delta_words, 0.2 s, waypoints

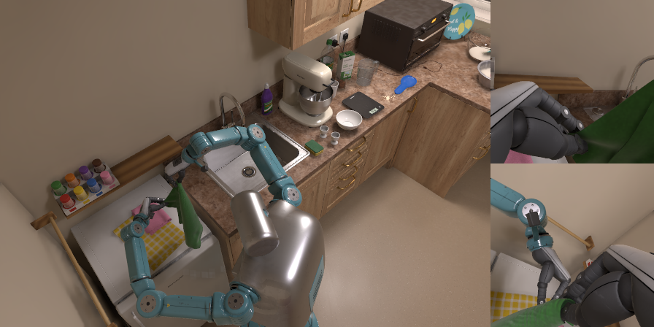R -352 1109 879, -16 99 -4, -96 -16 -25, 0, tips 13 40 124, 21 48 125, 5 48 126. L -428 1242 878, 65 56 51, 55 11 -83, 0, tips 16 -43 125, 25 -50 126, 4 -51 125. Base. Camera 2399, -5 75 66, 100 6 0

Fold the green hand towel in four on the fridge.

R right 3 down 4 away 5 cw 7t504521492i498486494m500492495 L left 11 up 4 near 9 tipnear 3 ccw 3 tipleft 2t501478491i495515493m501507496 B500500500
